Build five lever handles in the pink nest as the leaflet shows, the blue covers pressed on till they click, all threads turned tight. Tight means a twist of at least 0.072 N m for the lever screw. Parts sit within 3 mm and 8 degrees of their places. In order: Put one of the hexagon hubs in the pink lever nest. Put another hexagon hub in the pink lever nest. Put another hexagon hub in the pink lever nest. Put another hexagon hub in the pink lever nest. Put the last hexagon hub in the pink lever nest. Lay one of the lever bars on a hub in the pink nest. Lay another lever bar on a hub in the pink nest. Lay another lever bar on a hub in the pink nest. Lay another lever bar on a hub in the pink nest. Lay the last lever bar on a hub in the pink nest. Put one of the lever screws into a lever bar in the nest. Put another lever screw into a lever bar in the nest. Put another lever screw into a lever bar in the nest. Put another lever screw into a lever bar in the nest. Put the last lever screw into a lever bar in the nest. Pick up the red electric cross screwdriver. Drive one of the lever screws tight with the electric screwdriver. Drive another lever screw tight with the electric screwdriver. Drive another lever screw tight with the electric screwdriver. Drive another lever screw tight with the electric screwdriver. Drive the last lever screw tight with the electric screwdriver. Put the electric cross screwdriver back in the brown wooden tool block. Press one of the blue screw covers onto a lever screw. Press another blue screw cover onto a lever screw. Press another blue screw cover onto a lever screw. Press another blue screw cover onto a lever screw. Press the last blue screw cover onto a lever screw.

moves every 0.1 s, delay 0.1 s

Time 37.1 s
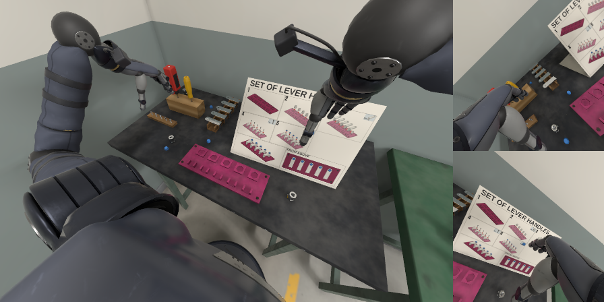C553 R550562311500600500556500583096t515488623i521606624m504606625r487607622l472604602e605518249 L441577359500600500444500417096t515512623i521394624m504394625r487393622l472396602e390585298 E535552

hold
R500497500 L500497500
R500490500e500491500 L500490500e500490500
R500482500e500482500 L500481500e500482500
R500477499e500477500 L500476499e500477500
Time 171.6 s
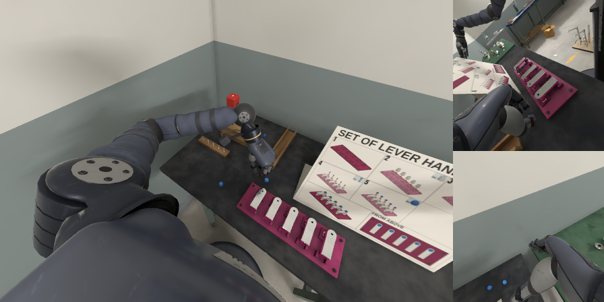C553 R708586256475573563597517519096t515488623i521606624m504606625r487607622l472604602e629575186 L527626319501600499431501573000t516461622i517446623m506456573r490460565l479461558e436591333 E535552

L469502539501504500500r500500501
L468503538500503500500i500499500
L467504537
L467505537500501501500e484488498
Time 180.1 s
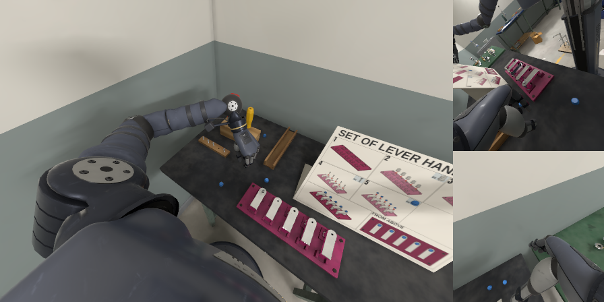C553 R708586256475573563597517519096t515488623i521606624m504606625r487607622l472604602e629575186 L514628331499600499441500581007t515469625i515437626m506456574r490460566l478461560e428588332 E535552

L467507547501497500500e487489499
L473509539
L481510525500499501500
L490510513
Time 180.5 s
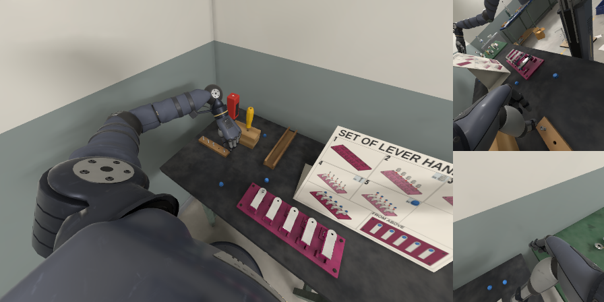C553 R708585256475573563597517519096t515488623i521606624m504606625r487607622l472604602e629575186 L500631351500600500437500578007t515469625i515437626m506456574r490459566l479461560e422583331 E535552

L496507505
L499502501501500500500
hold
hold
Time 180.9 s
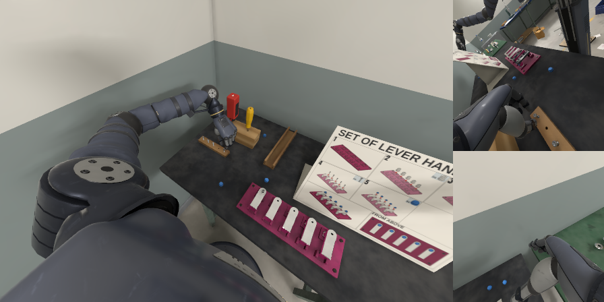C553 R708586256475573563597517519096t515488623i521606624m504606625r487607622l472604602e629574186 L497633355500600500437500577007t515469625i515437626m506456574r490459566l479461560e421584330 E535552

L500505499
L501510498
L501512498
L500510499
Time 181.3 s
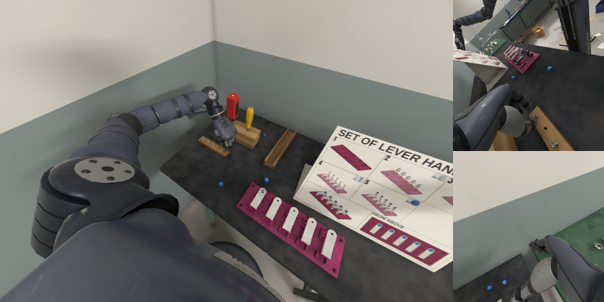C553 R708586256475573563597517519096t515488623i521606624m504606625r487607622l472604602e629574186 L497635354500600500437500577007t515469625i515437626m506456574r490459566l479461560e421584330 E535552

L500506500
hold
hold
hold
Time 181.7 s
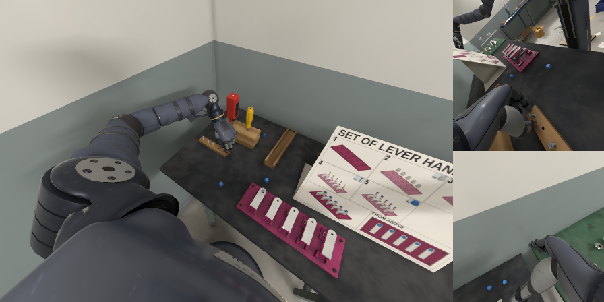C553 R708586256475573563597517519096t515488623i521606624m504606625r487607622l472604602e629574186 L497638354500600500437500577007t515469625i515437626m506456574r490459566l479461560e421586330 E535552

Lt501494500i501506500
hold
Lt500494500i500507500
Lt500494500i501507500
Lt500498499i500503499
